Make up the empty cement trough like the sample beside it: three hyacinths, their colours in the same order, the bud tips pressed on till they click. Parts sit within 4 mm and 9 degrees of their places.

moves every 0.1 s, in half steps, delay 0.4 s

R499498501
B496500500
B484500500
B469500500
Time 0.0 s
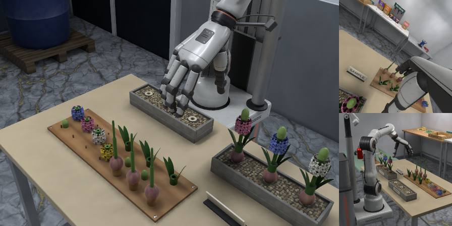C536 R522627441500600500425500434136t521485675i530648677m506649678r482650673l460647646e547573570

B455500500
B447500500
B444500500
R499500501 B445500500
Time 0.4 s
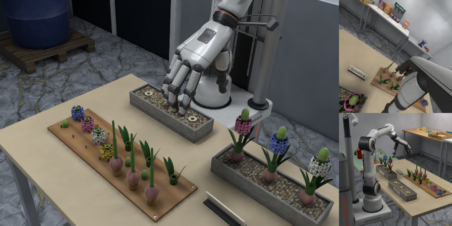C536 R525627443501600500425501434136t521485675i530649677m506649678r482650673l460647646e549573571

B451500500
B462500500
B475500500
hold
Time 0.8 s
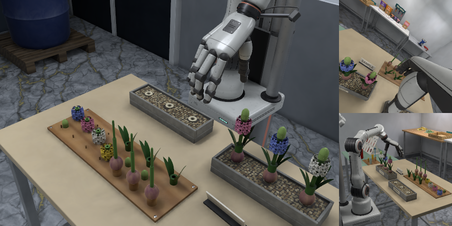C536 R544627459500600500425500434136t521485675i530649677m506649678r482650673l460647646e566573586

hold
hold
hold
hold
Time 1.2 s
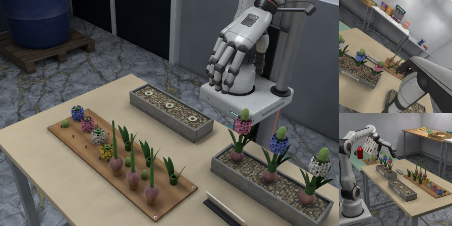C536 R555627469500600499425500434136t521484675i530648677m506649678r482650673l460647646e579573598

hold
hold
hold
Rr500498500
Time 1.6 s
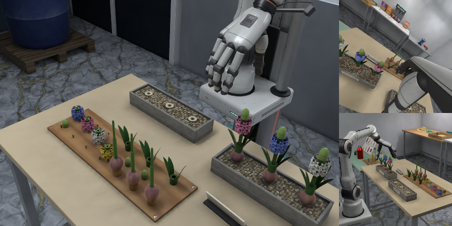C536 R554627468500600500425500434136t521484675i530649677m506649678r482650673l460647646e579573597

Ri502500500m501500500r500472500l501489505
Ri503500500m502500500r501427480l505450508
Ri503500500m503500500r503414438l510415480
Rr503445427l509426439
Rr502483452l506465439
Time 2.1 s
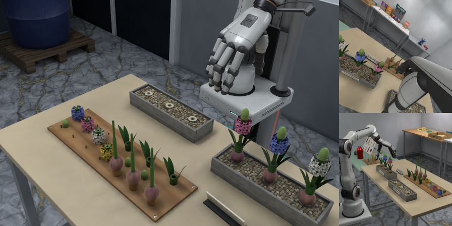C536 R555627468500600500425500434136t521485675i530648677m506649678r482647673l460647646e579573597

Rl500496462
Rr501500497l500501491
Rt500502501i500494501m500497500r500501494l501501494
R489498500t500508501i500489501m500492500r500501495
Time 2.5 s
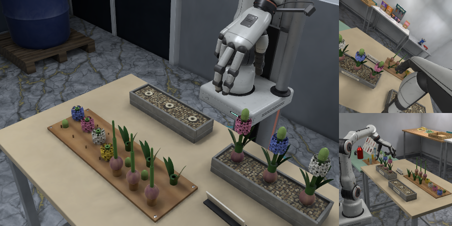C536 R555627469500600500425500434136t521484675i533648677m509649678r485556605l471554608e579573597

R474496495t500513501i500486500m500488500
R453494488499500499500t500513501i500489500m500488500
R433494482497500497500i500489500m500488500
R416492480494498494500i500487500m500488500
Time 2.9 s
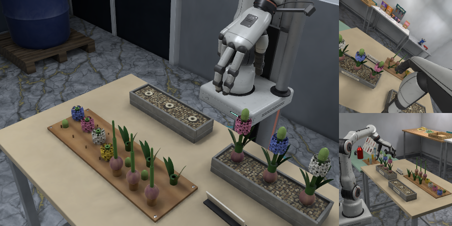C536 R554627468500600500425500434136t521485675i533644678m509647678r486557595l470555586e579573597

R404492476491498494500i500488500m500488500
R398492476491500494500t500502498i501488500m500488500
R396494474490500493500t500508499i501488500m500488500
R398494476487498493500t500511500i500488500m500488500
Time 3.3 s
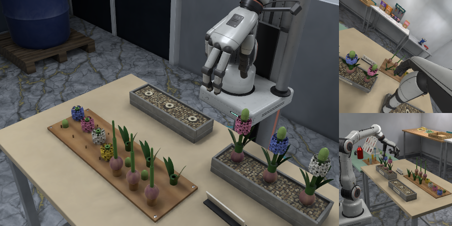C536 R543626465502600499425501434107t522501679i533627678m509631678r486557594l470555584e580572594

R395496476487498493500t500512500i500495500m500488500
R395498476487500493500t500512500i500495500m500490500
R396500474489500492500t500512500i500496500m500495500
R398500476489498492500t500512500m500497500
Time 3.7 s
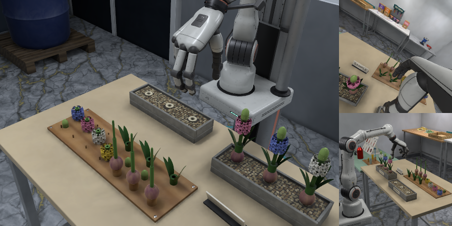C536 R521625458509599493427502432086t522506677i534611678m509615678r486557594l470555584e577572585

R398504476487498493500t500505500i500499500m500499500
R399506474487500493500t500511499i499493499m500493499r500501498l500500499
R399510474489500492500t500501500i500501500m501500500r500501500l500500501
R401516473490500493500t500504500i500499500m500499500l500500501
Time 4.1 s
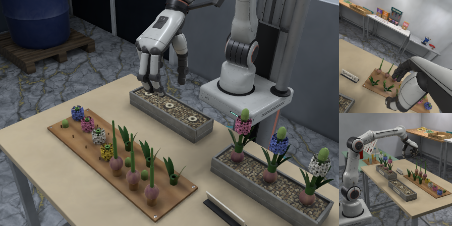C536 R499624452516598486428502431062t522521677i534604678m509604678r486557594l470555584e569574574

R402522474489500494500t499500500i500504500m500503500r500500501
R409532476490498496500t500501500
R418546478493500496500
R447564485494500497500
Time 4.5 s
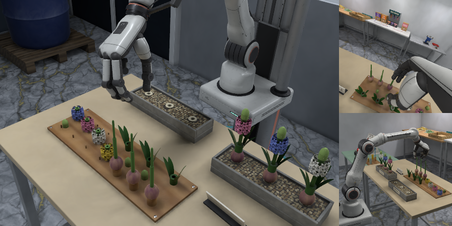C536 R477626446523595480429502429051t522529676i533601678m509601678r486557594l470555585e554580562

R473580493
R494590497
R503598500
R504592501
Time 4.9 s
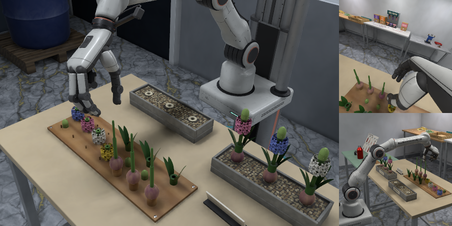C536 R457635440527593476430501428052t521530676i533603678m509603678r486557594l470555585e538591552

R503576503
R503552503
R503530503
R501510501
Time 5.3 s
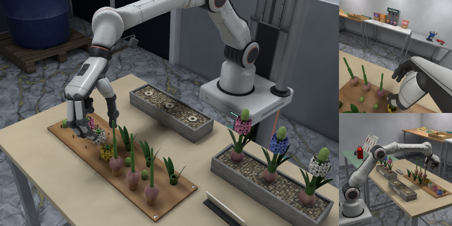C536 R455656439527593474430501428052t521530676i533604678m509603678r486557594l470555585e535593551

R501502501
hold
hold
R501498501
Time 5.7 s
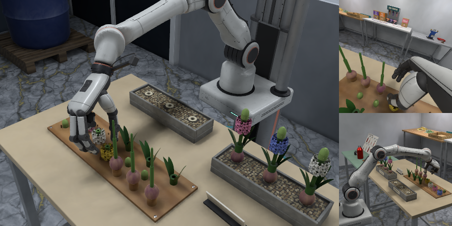C536 R456666440527593474430500429052t521530676i533604678m509603678r486557594l470555585e535593551

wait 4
R500496503
hold
hold
R503496503
hold
hold
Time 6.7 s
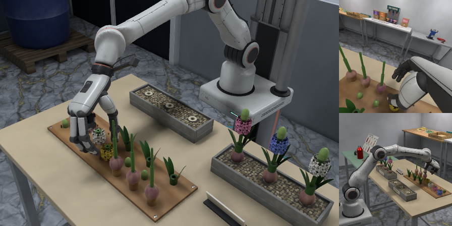C536 R456666439527593474430500429052t521530676i533604678m509603678r486557594l470555585e535593551

R506492497
R514486491
R532494476
R545514465t500502500i500499500m500498500
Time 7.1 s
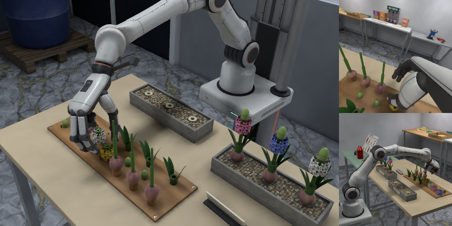C536 R456666440527593474430500429052t521530676i533604678m509603678r486557594l470555585e535593551

R539536471i500501500m500500501
R524546484t500507499i500498500m500498500r500500498l500500498
R510538496t500502500i500497500m500498500r500500499l501500500
R503522500t500503500i500498500m500497499r500500499l501500499
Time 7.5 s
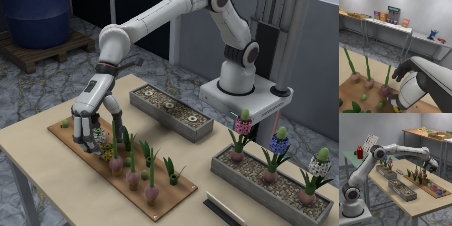C536 R459664437527593474430500429052t521530676i533604678m509603678r486557594l470555585e537593550

R500508503t500499500m500498500r500500501l500500501
R500504503t500503500i500497500m500496500
R500502503m500496500
Ri500496500m500496500
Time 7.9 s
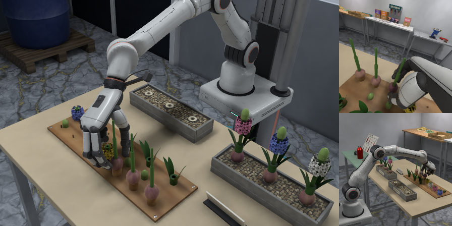C536 R465674432527593474430500429045t522534676i533601678m509601678r486557593l470555584e538593548

Rt500503500i500497500m500496500l501500500
Ri500497500m500496500
Rt500503500i500497500m500496500
Rt499498500i500497500m500501500
